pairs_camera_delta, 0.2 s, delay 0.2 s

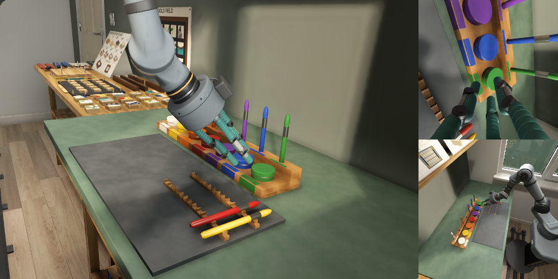R 71 34 718, 58 63 51, 32 -76 57, 30. Base. Camera 1158, 5 -94 -34

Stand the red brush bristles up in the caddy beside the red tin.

position x=-13 y=+20 z=-42 rotation rx=-10.3 ry=-6.4 rz=+12.4
